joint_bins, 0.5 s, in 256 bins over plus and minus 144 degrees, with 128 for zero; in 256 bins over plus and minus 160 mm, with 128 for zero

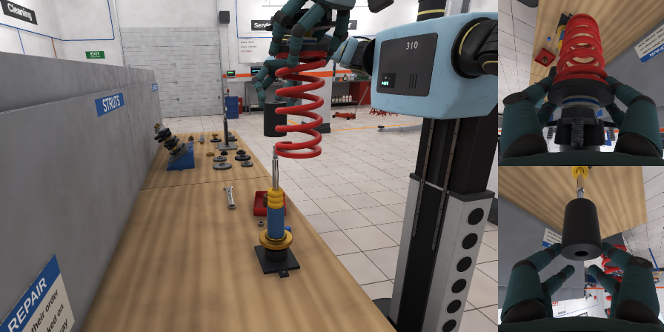R joints 113 30 -100 109 90 -52 -56, 494 46 1201, 39 48 -79, -77 64 1, 50, tips 19 -32 131, 19 34 132, -19 19 129, -19 -18 129. L joints 121 64 -96 99 -60 80 67, 500 219 1291, 25 -47 -85, 88 48 -1, 66, tips 20 38 130, 19 -44 131, -19 -43 131, -19 43 131. Torso joints 808. Base. Camera 696 687 1264, -20 -93 -31, -97 22 -3

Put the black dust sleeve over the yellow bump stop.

122 128 123 130 117 133 133 78 128 124 129 128 134 130 128 134 131 128 122 131 128 128 128 128 128 128 128 116 128 128 128 128 128 128 128 128 128 128 128 128 128 128 128 128
